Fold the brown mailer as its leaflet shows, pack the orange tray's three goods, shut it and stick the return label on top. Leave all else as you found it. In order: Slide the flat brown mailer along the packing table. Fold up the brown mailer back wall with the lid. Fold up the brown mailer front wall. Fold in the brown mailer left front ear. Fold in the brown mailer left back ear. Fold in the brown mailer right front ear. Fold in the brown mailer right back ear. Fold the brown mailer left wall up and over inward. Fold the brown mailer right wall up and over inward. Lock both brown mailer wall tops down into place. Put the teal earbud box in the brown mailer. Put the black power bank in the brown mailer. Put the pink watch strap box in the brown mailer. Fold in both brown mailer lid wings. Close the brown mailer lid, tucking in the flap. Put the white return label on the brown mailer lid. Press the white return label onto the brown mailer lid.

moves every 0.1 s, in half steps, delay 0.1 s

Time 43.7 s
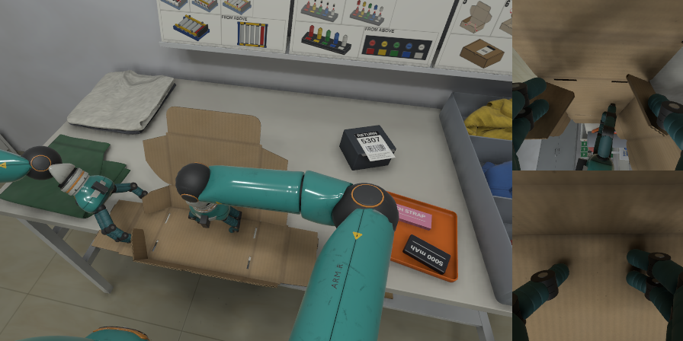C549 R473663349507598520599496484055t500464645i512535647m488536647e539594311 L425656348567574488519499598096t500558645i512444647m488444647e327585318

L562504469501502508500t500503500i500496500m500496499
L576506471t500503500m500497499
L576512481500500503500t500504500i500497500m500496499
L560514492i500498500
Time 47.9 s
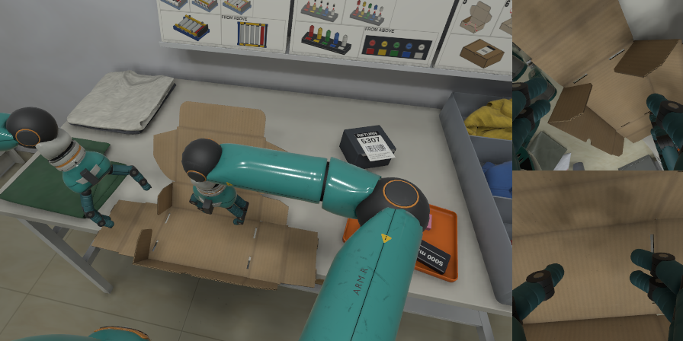C549 R478646345500599517595506470065t500458645i512540647m488540647e548587306 L426637346536593497572474564093t500556646i512445647m488447647e334574322

R563480462490554537500t500497500i500504500m500504500 L566494484526540519500t500493500i500505500m500505500
R563488462488552536500t500496500i500505500m500505500 L561496485523538517500t500497500i500504500m500505500e582480540
R563494462485550534500t500496500 L559500487520538517500t500494500i500505500m500505500
R563500464482550531500t500496500i500504500m500504500 L554514487517538520500t500493500i500505500m500505500
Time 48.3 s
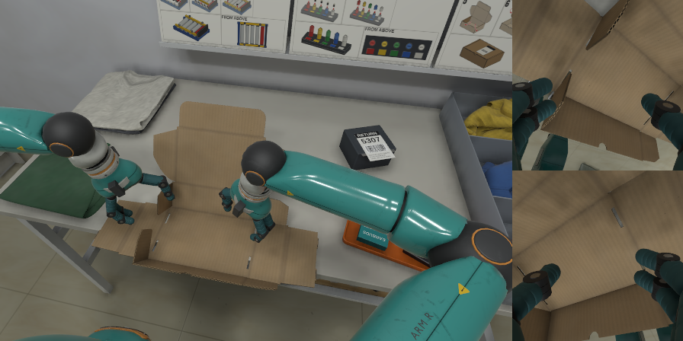C549 R491641337478596515571526434073t500455645i512544647m488544647e567587287 L440636342523597508592476532082t500551646i512450647m488452647e351571333

R564508467478550531500t500496500i500504500m500504500 L549532491516538522500t500494500i500505500m500505500
R565514468475548531500t500496500i500504500m500504500 L546548494513536522500t500499500i500505500m500505500
R564518470472548529500t500497500i500503500m500503500 L542560496511532523500t500496500i500505500m500505500
R562524469470550530500t500497500i500503500m500503500 L537570497510530520500t500498500i500505500m500504500
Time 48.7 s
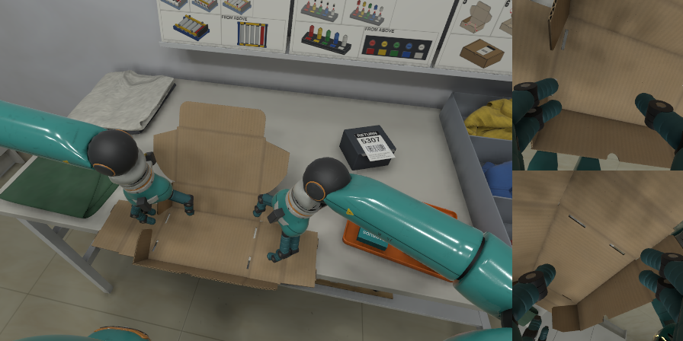C549 R505642329460591512534526410082t500450645i512549647m488549647e578585266 L451642340511598515599489501071t500545646i512456647m488458647e371571340

R561528468469550532500t500497500i500503500m500503500 L531572498509526519500t500496500i500505500m500505500
R555530469473544530500t500496500i500504500m500504500 L521564498506518512500t500496500i500505500
R545532469478538526500 L513554499504510508500t500495500i500504500e536522504
R527534470487524518500t500497500i500503500m500503500 L506544499t500495500
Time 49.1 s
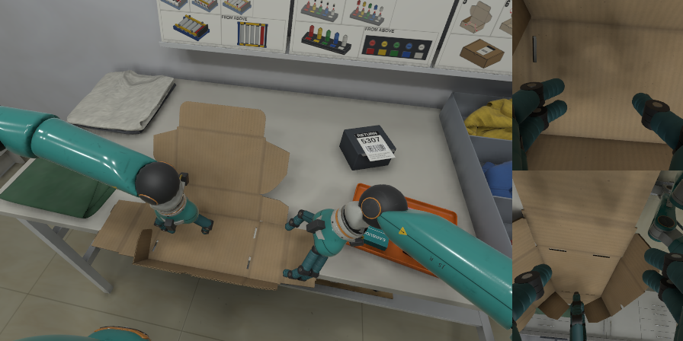C549 R518647323443582511493508401089t500446645i512552647m488552647e581582250 L457656340501598520598503482062t500541646i512462647m488463647e386578343

R511536468497514510500 L503534500t500496499i500504499m500504499
R496542465505506504500 L500528500t500498500i500501500m500501500
R487544463510500500500 L497524500
R481532476 L497522500
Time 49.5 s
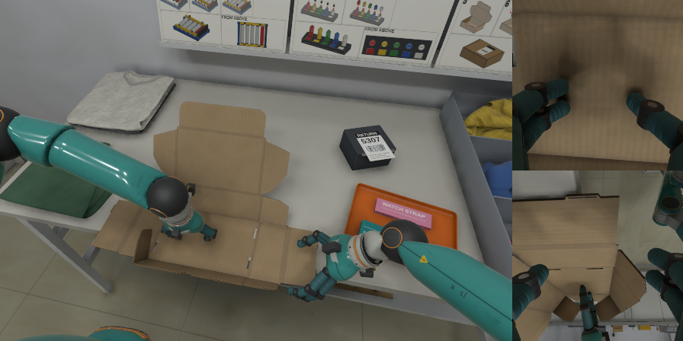C549 R521655316437576516479503402095t500444646i512555647m488555647e582580242 L458664340500598521598505480053t500536645i512465646m488466646e390582344

R475516494504498498500 Lt500502501m500499501
R452506512 L494522501m500499501
R436502520500500500500e499524542 Lt500503501
R457500515 Lm500499501
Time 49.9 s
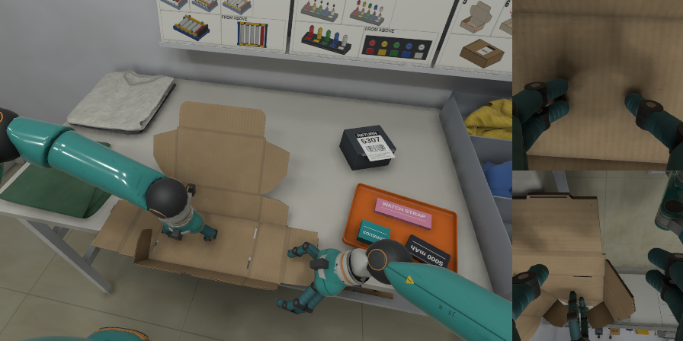C549 R514660313438576518480507402095t500444646i512555647m488555647e582582244 L459664340501598521598504480053t500535645i512464647m488465646e389582344

R487498508 Lt500504501
Lt500504502
hold
Lm500498502
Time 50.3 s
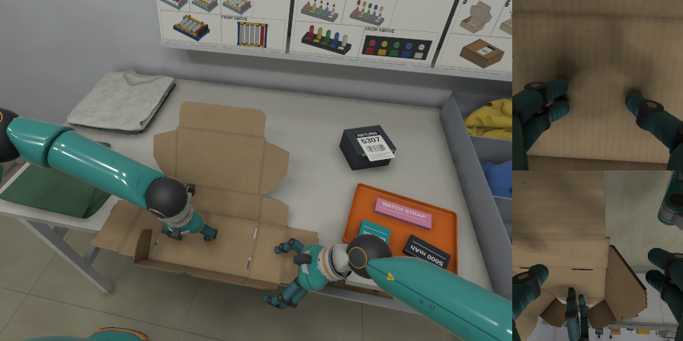C549 R508660315438576518480507402095t500444646i512555647m488555647e582584248 L459664340501598521598504480053t500535645i512464647m488465646e389583344

Lt500505502
hold
R500498500
Lt500505501m500497501
R500500503 Lt500506501
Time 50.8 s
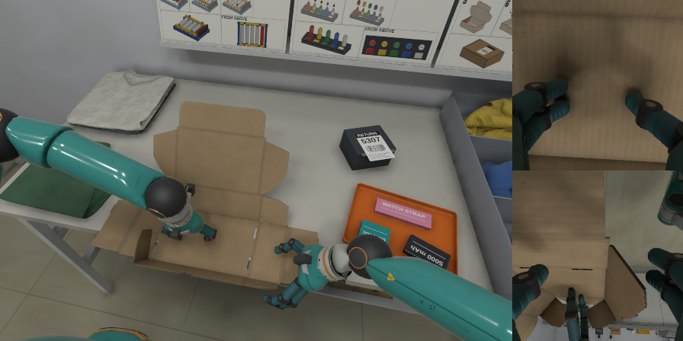C549 R508660315438576518480507402095t500444646i512555647m488555647e582584247 L459664340501598521598503480053t500535646i512464647m488466646e389583344

hold
Lt500506501m500496501
R493498512497500500500
R481492533494500501500 Lt500507501
R481488553492500501500 Lm500495502
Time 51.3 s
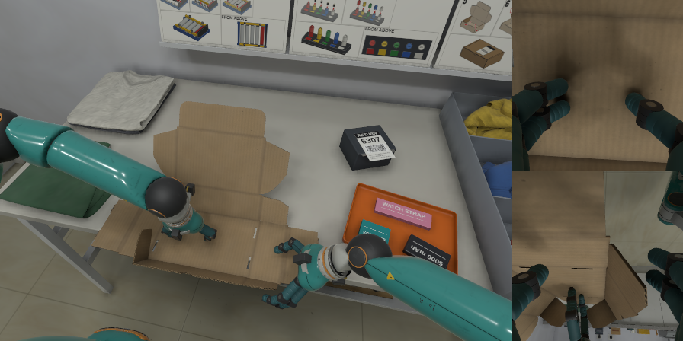C549 R508659316438576518480506402095t500444646i512555647m488555647e582585248 L459664340501598521598503480053t500535645i512464647m488466646e389583344

R495486568492500501500
R494486572494502501500
R476490567497502500500m500498500 L497524500t500507501
R453494555m500497500 Lm500494501
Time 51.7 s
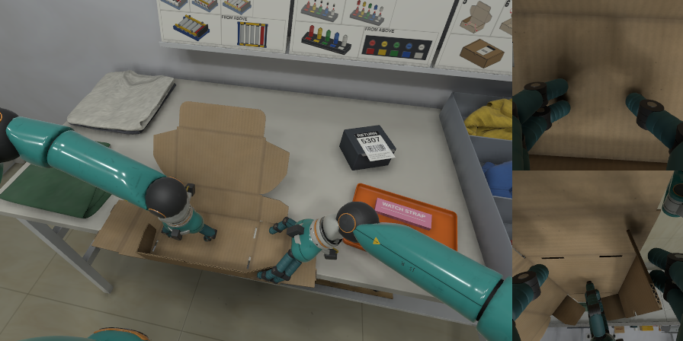C549 R505656329437577513480501402096t500444646i512555647m488558647e580591260 L459664340501598521598504480053t500536645i512464647m488466647e389582344

R433500538m500496500 Lt500508501
R435506522m500495500
R456508510 Lm500494502
R500502500 Lt500509502
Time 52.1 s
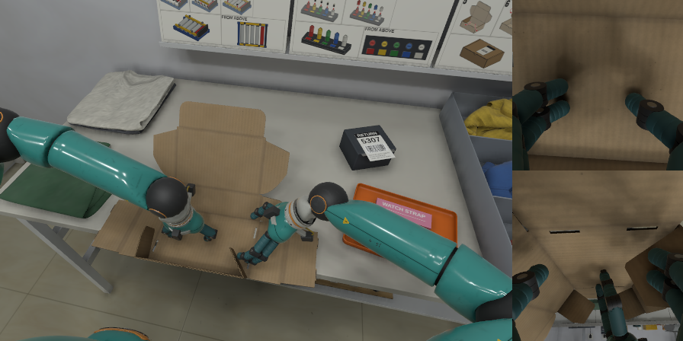C549 R492656337437577513481500402095t500444646i512555647m488555646e576596273 L459664340500598521598504480053t500535645i512464647m488465646e389583344

R554494490 Lm500493502
R592492486500500503500
R605496488m500501501
R602498500500500507500m500502500 Lt500510501
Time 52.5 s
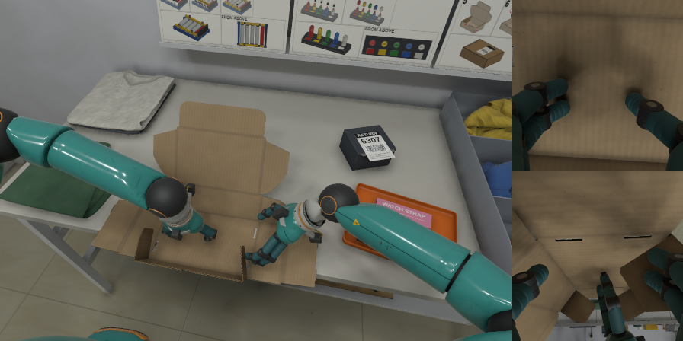C549 R501655335437576513480500402094t500444646i512555647m488553646e578594266 L459664340501598521598504480053t500535645i512464647m488465647e389583344

R589500513501500513500e508494472 Lm500492501
R566510531501500516500m500501500
R538524553502500514500
R508528553500500510500 Lt500511502
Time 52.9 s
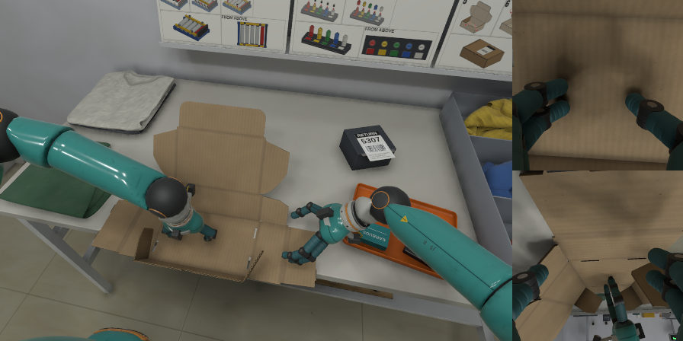C549 R520655338430570514480500402095t500443646i512555647m488555646e580593260 L459664340501598521598504480053t500535645i512464647m488465646e389583344

R481518536
R465506517 Lm500491502
R462500502
R467494481500500497500
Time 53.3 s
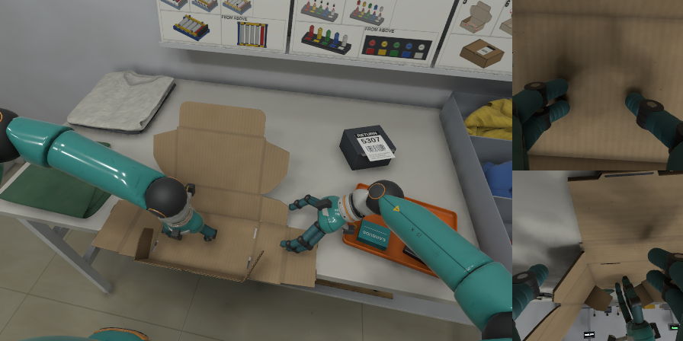C549 R518658346427567514480499402095t500443646i512555647m488556647e578599267 L459664340501598521598503480053t500535645i512464647m488465646e389583344

R473484456500500493500
R469484448501500488500t500498500i500502500m500501500 Lt500512501
R453490456499500484500
R436498473498500486500t500497500i500504500m500503500 Lm500490501
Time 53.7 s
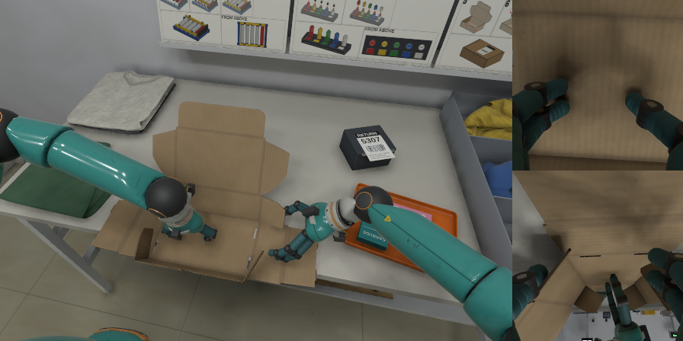C549 R511656337431571515480501402097t500442645i512555647m488556647e580594262 L459664340501598521598504480053t500535646i512464647m488465647e389583344

R424502489497500490500t500498500i500503500
R437502498
R469502502498498499500m500502500
hold
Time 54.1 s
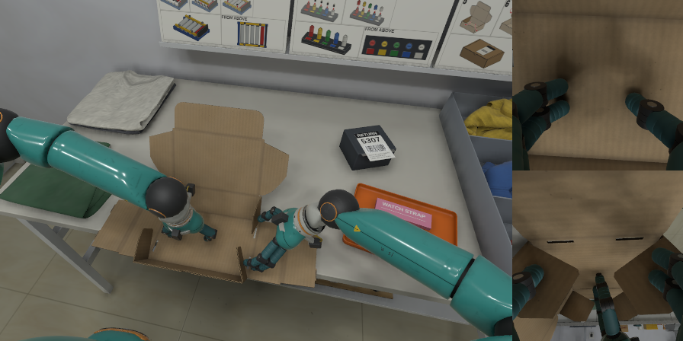C549 R497656333437577514479501402103t500438645i512559647m488558647e578593267 L459664340501598521598504480054t500535645i512464647m488465646e389583344

Rm500502500
Lm500489502
Rt500501501 Lt500512501
Rt500502501
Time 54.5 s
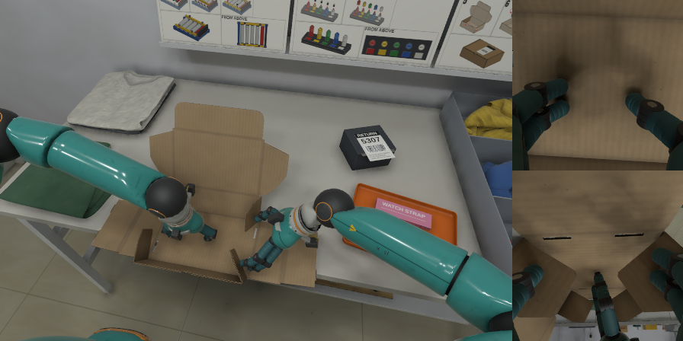C549 R496656333437577513480500402104t500438645i512559647m488559647e578593268 L459664340501598521598504480054t500536645i512464647m488465646e389583344

R485504504t500499500i500502499m500504499
R458510506i500502500e488502531 Lm500489501
R449514512t500497500i500504500m500505500e483506540 Lt500511501
R459514515t500497500i500503500m500504500e481516536 Lm500489501
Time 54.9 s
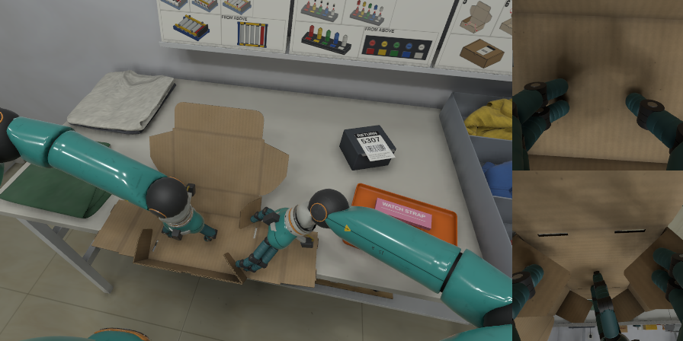C549 R492656334437577513480500402106t500438646i512560647m488561646e576594271 L459664340500598521598504480054t500536645i512464647m488465647e389583344

R475514517t500495500i500503500m500505500e488516523
R484512515m500504500
R489510512t500497499
Rt500498499i500501500
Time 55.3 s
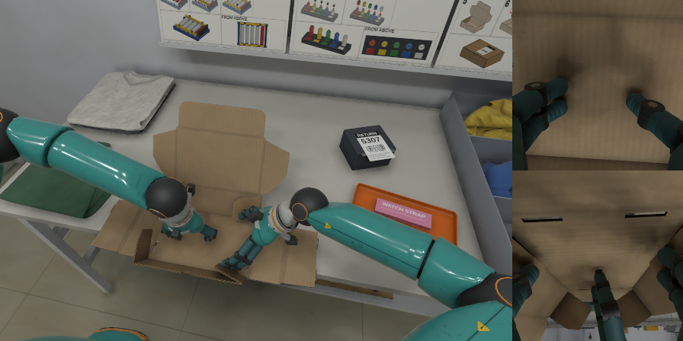C549 R485659336437577513480500402115t500434646i512564647m488567646e573597277 L459664340501598521598504480055t500536645i512464647m488463646e389583344

hold
Rm500499500 Lm500491502
Lt500510501m500492502
Rt500499500m500498500
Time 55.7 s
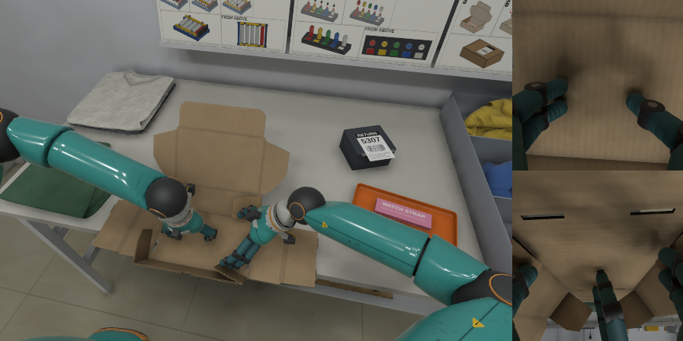C549 R484659337437577513480500402116t500433645i512565647m488567646e573597278 L459664340500598521598504480055t500536645i512464647m488463646e389583344

hold
Rm500499500
Rt500500501m500499500 Lm500492502
Lm500493502
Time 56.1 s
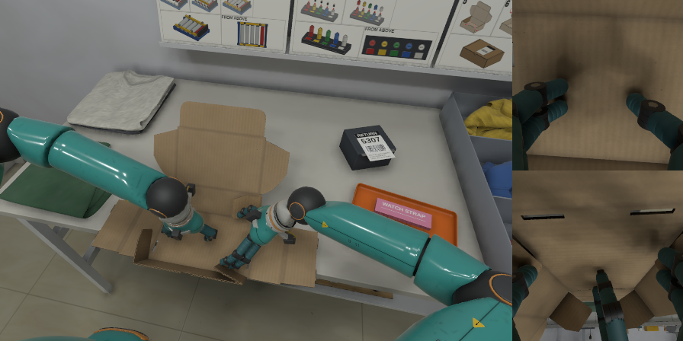C549 R484659337437577513480500402115t500433645i512564647m488565647e573597278 L459664340500598521598504480055t500536645i512464647m488463647e389583344

R500504503t500501500 Lt500509502
hold
R503502502
R507502500i500501499
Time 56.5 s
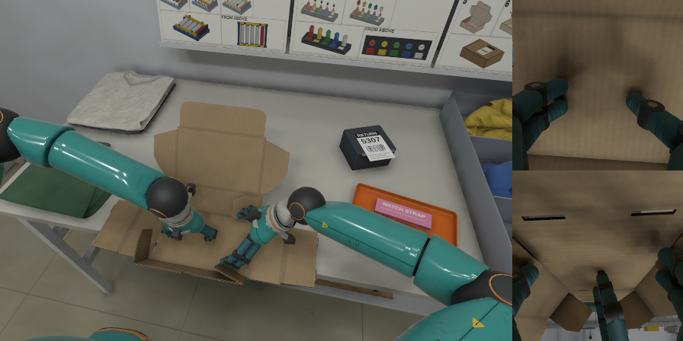C549 R484659337437577513480500402114t500434646i512564647m488565647e573597278 L459664340500598521598504480055t500536645i512464647m488463647e389582344

R521500498 Lm500494501
R539498494i500502499
R559496491
R574496487i500500501
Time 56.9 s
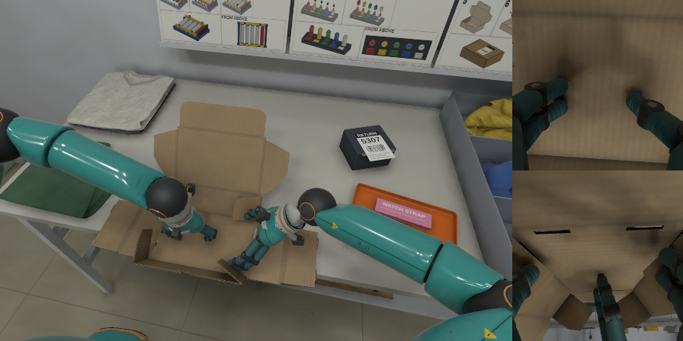C549 R491659336437577513480500402113t500434646i512565646m488564647e575596274 L459664340500598521598504480055t500536645i512464647m488463647e389582344

R583494484 Lt500509501m500495501
R592492483
R574494487
R534500495
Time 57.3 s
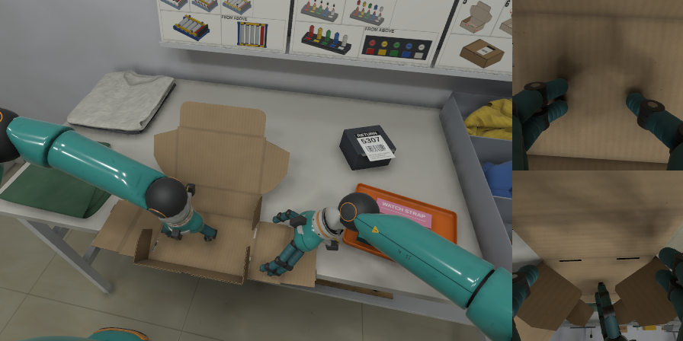C549 R509657332437577514480501402114t500434645i512565647m488564647e580592262 L459664340500598521598504480055t500536645i512464647m488463647e389583344

R506502502
Lm500496501
Lt500508501
hold
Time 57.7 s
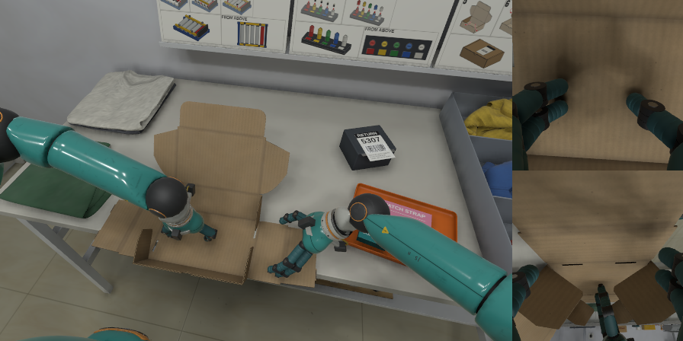C549 R511657332437576513480501402114t500434645i512565647m488564647e580591259 L459664340500598521598504480055t500536645i512464647m488463647e389583344

Rt500498499i500502499m500503499
Rt500488496i500512496m500512496 Lt500508502
Rt500476489i500525490m500526490 Lm500497502
Rt500472485i500530486m500531485
Rt500476484i500526485m500526485
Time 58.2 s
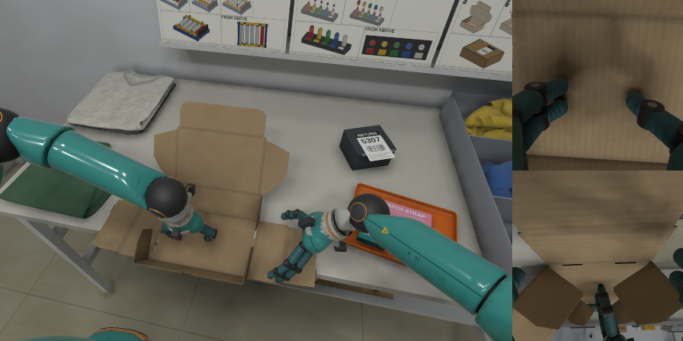C549 R511657332437576513480501402127t500417639i512582641m488582641e580591259 L459664340501598521598504480055t500536645i512464647m488463647e389583344

Rt500486490 Lm500497501
Rt500493495
Rt500498498i500502498 Lt500507501
Lm500498501
R489514505502500504500
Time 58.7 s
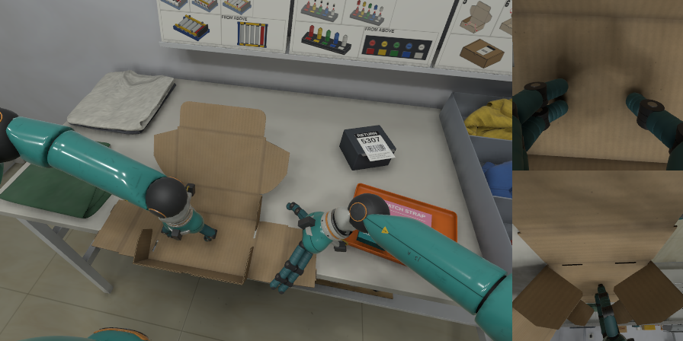C549 R511657332437576513480501402127t500398626i512602629m488601629e580591259 L459664340501598521598504480055t500536645i512464647m488463647e389583344

R469538505508500513500m500501499
R455546504507500518500
R452536507505500514500
R455522511504500508500 Lm500499501
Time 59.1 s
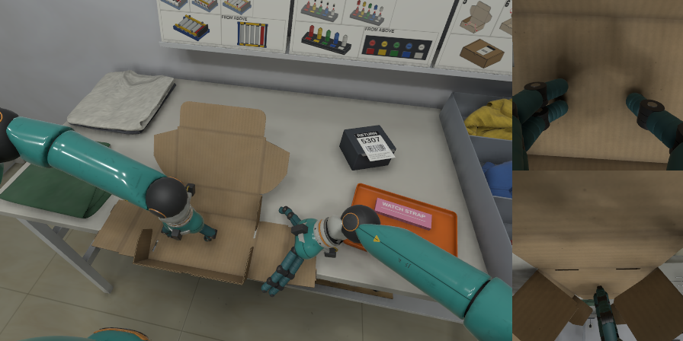C549 R505663332431571516480503402127t500399626i512602629m488601630e580597261 L459664340500598521598504480055t500536645i512464647m488463647e389583344

R455510511e490510527
R456502510
R460502510
R472502507t500501501i500499501m500501500
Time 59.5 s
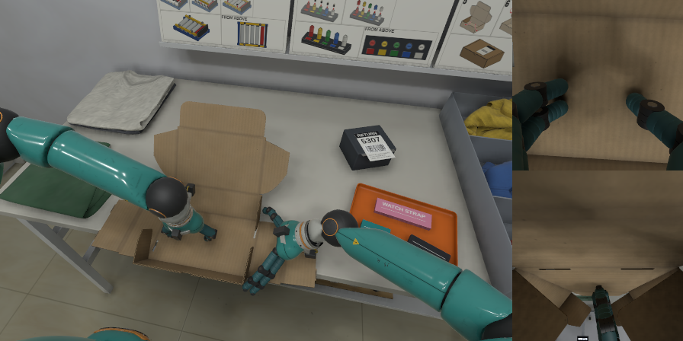C549 R495666334429568517480504402127t500399626i512602629m488601630e578600267 L459664340500598521598504480055t500536645i512464647m488464647e389582344

R478496506500500503500m500499501 Lm500500501
R482492504499500504500t500501501
R486486502497502508500t500503503i500498502m500494505
R490478503497502510500t500506504i500496503m500493505 Lt500510502m500503501
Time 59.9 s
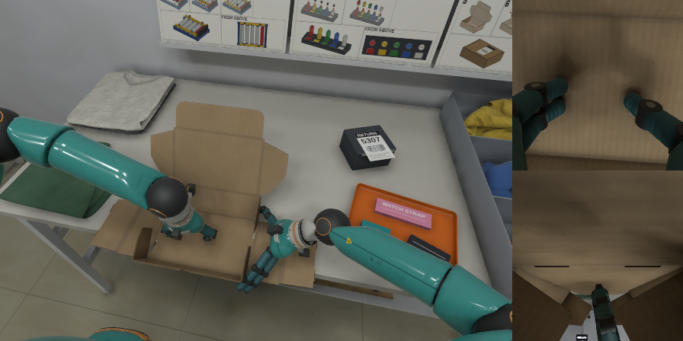C549 R492666335428567516481503402127t500398625i512601630m488603628e577602268 L458664340500598521598504480054t500534645i512464647m488461647e389582344

R494472505497502510500m500494505 Lm500504500
R494472505498502506500t500504503i500497502 Lm500505500
R498476503t500503503i500497502m500495504 Lt500511502
R500478503499502502500i500497502 Lm500505500
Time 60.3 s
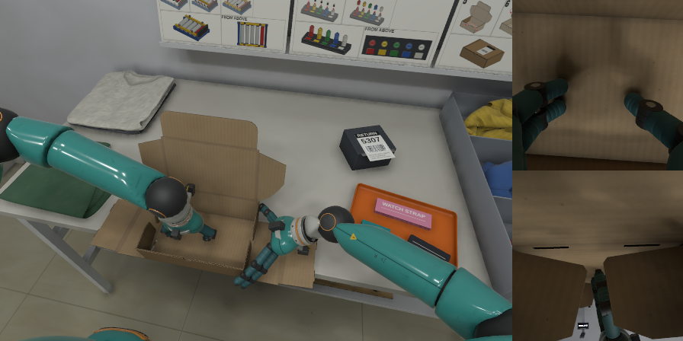C549 R491661335423562516481501402127t500403628i512597632m488600630e577602267 L458664340500598521598504479054t500534645i512464647m488462647e389582344

R503478502 Lm500506500
R506482502t500502502i500498501
R503486502i500498501m500497502 Lt500511502
R502492501t500502502i500498501m500497502 Lm500507500
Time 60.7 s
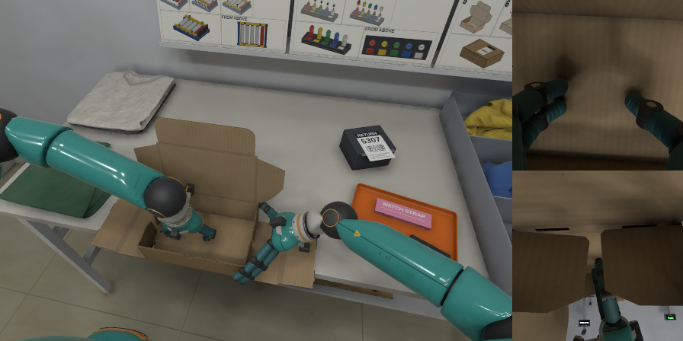C549 R492656335423561516480501402127t500404631i512594634m488597633e578600266 L458664340501598521598504479054t500535645i512464647m488462647e389582344

R503496502t500503502i500498501m500496502
Ri500498501m500496502 Lm500507500
Rt500503502i500498501m500496502 Lt500511501m500508500
Rt500503502i500498501
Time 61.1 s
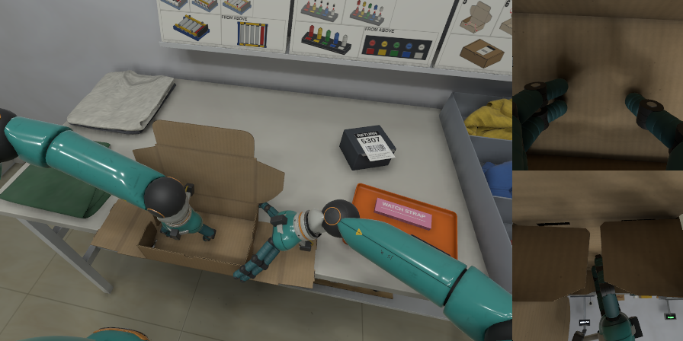C549 R492655335423561516480501402127t500406632i512592636m488594634e578599266 L458664340501598521598504479055t500535645i512464647m488463647e389582344

Rt500504504i500496502m500495503
Rt500504503 Lm500508500
Rt500504503i500497502m500495503 L501506498
R499502502t500506503i500496502m500494503 L501472498
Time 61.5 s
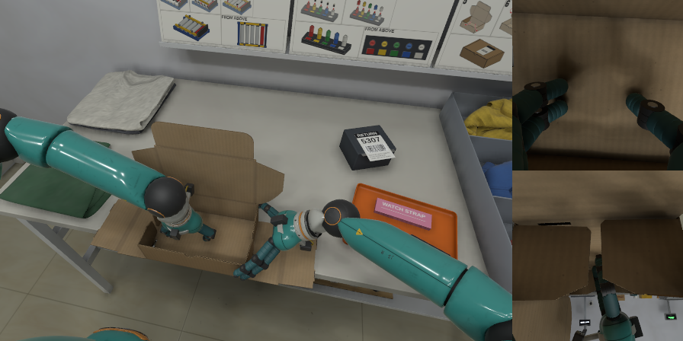C549 R492655335423561517480501402127t500408634i512588637m488591636e578599266 L458664340500598521598504480055t500536645i512464647m488463647e389582344

Rt500505503m500494503 L503442500m500503500
L501428498t500496500m500496500
L494436498498500499500t500492499m500495500e486460492
Rm500497502 L489442502498500496500m500495500e472462492
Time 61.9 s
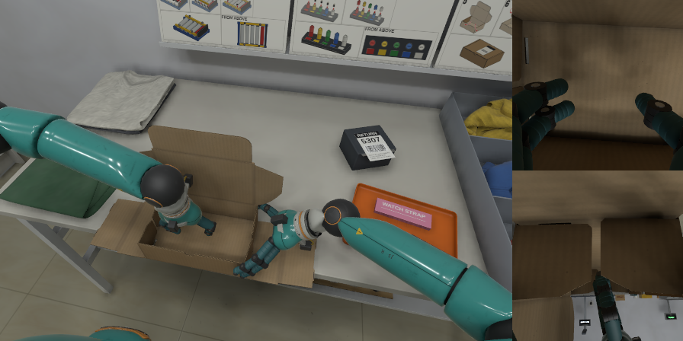C549 R492655335423561516480501402127t500412636i512585639m488587637e578599266 L458654340499598521598505480061t500545646i512464647m488469647e388577343

L465448504494496488500t500496499e434472489
Rm500497502 L430450504487494478500t500498500
Ri500499501m500497502 L400458504481492469500
L385464505480490463500
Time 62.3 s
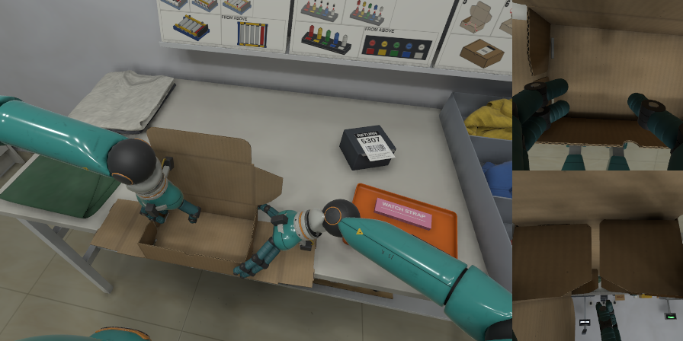C549 R492655335423561516480500402127t500412636i512585639m488586638e578599266 L450642340508598516598494483056t500537645i512464647m488465647e371570340

Rm500497502 L383478504483488463500
Rt500502502 L393492501489488467500
Ri500499500m500496502 L401504500494490471500e382500387
Rt500503502i500498501 L406514500496488475500
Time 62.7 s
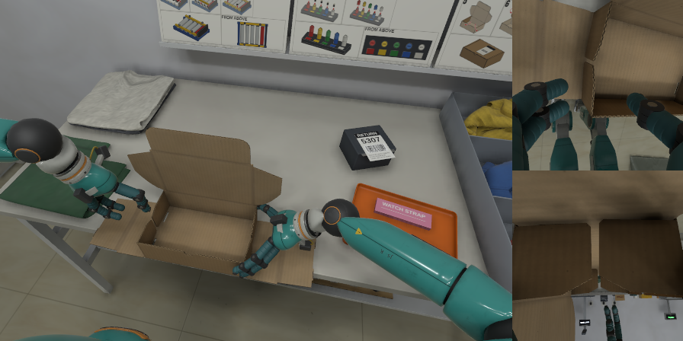C549 R492655335423561516480500402127t500412637i512584640m488586639e578599266 L426636341535594506594466493055t500537646i512464647m488465647e333573321

Rt500504502i500498501m500495503 L408522500496488475500
L410530498496488475500
Ri500496502m500497502 L408538497497488473500
R500502500i500495502m500498501 L409548495499488474500
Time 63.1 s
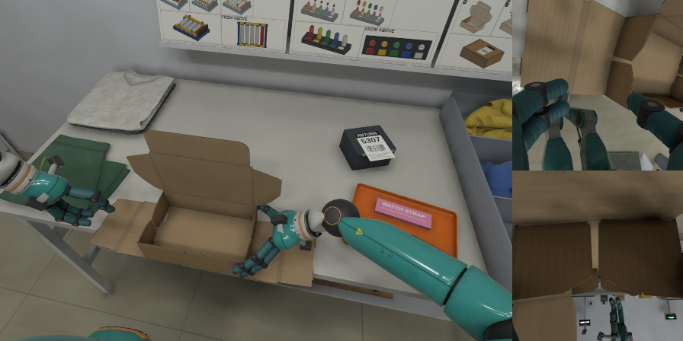C549 R492655335423561516480501402127t500413638i512583640m488585640e578599266 L406640340552585507585447503055t500537646i512464647m488465647e315572296

Ri500495503 L412558495501486476500
L415566495501486476500
Rm500499501 L415574495502484477500
L420578494504484478500e493520490
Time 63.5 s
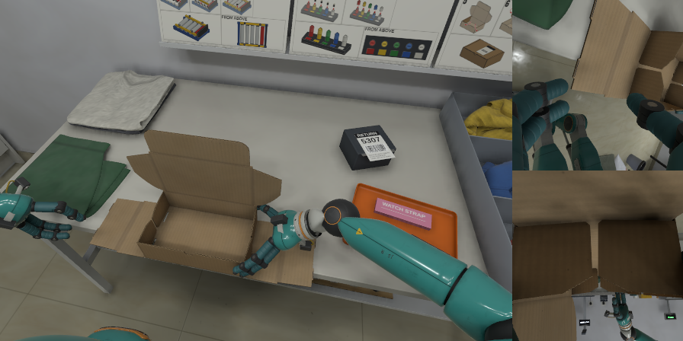C549 R492655335423561516480500402127t500413638i512582641m488585640e578599266 L387652340567573513572432512055t500537646i512464647m488465647e311569281

Rt500503502i500495502 L435570494505488484500
L465540497503494492500
L490512497501498498500
Rt500504502
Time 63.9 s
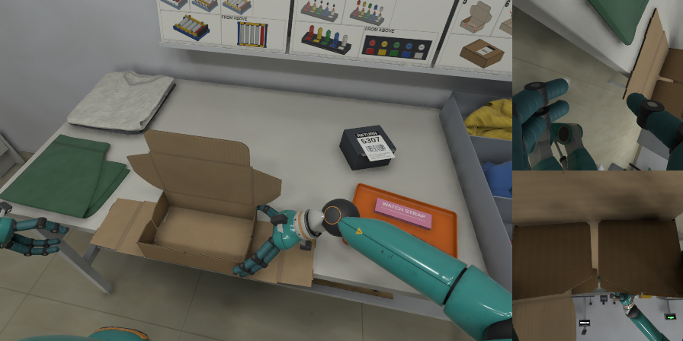C549 R492655335423562516480500402127t500413638i512581642m488585639e578599266 L374665339574564521562423517055t500537646i512464647m488465647e310573280

hold
Rm500499500
hold
hold
hold
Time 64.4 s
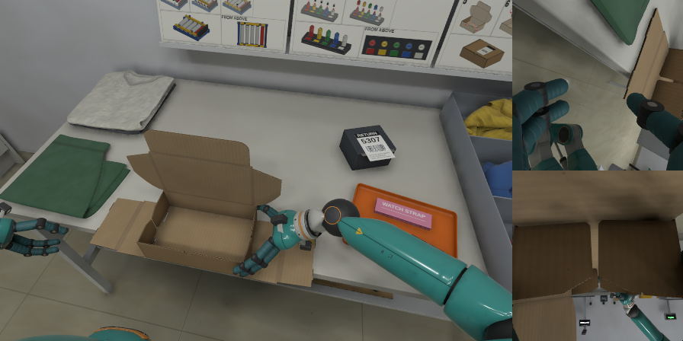C549 R492655335423561516480500402127t500413638i512581641m488585639e578599266 L373666339574564521562423517055t500537646i512464647m488465647e310573280

L524532498500498500500
L545562496500494500500
L550566497
L541554498500498500500
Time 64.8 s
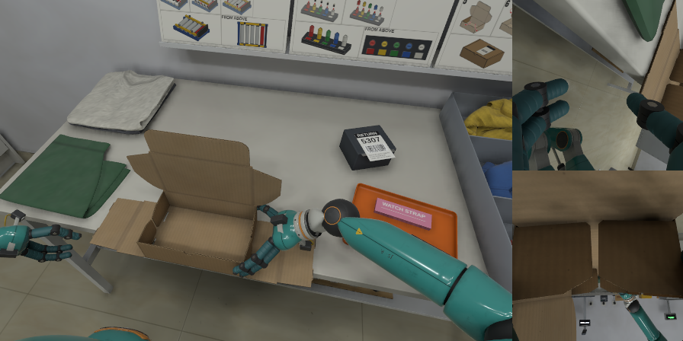C549 R492655335423561516480500402127t500414638i512582641m488585639e578599266 L380674338573564523561423519055t500537646i512464647m488465647e311575287

Ri500494503 L532536501500498500500e509524539
L524518505
Rm500500501 L516502509499502502500
L513490512499506502500
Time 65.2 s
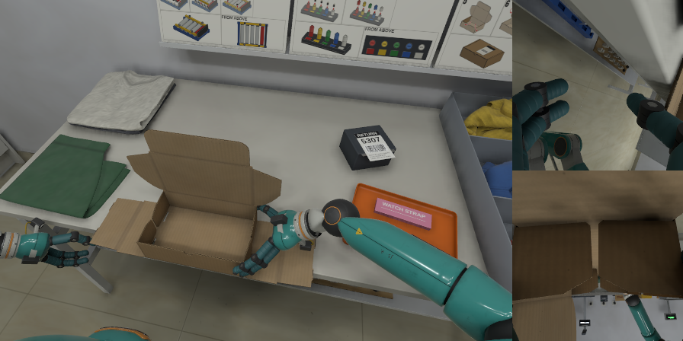C549 R492655335423562516480500402127t500414638i512581642m488585639e578599266 L386681338573564523561423519055t500537646i512464647m488465647e314580297

L507482510499508504500
Rm500499500 L504474505497510508500
L504470501496512512500
L504470501495512516500
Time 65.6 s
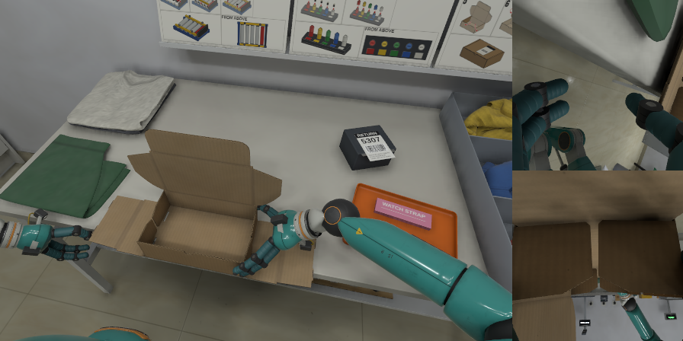C549 R492655335423562516480500402127t500413638i512581642m488586639e578599266 L387676340572568517566426516054t500535645i512464647m488465647e314578297

L502472501494510518500t500502500
L502476501495510521500
L502480504496512526500t500503500
L502482504495512531500
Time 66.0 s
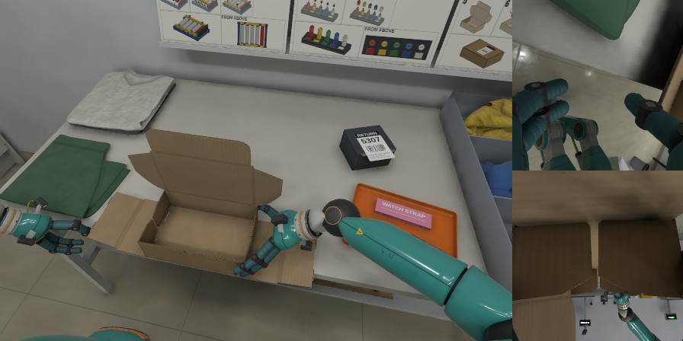C549 R492655335423562516480500402127t500413638i512582642m488586639e578599266 L387670341562578510577437512053t500535645i512464647m488465647e314575294

L503482502496514536500t500504501
L505482504496514539500t500505501e512496528
L508480503498510530500e512494524
L507480500497504520500t500506501e510494517
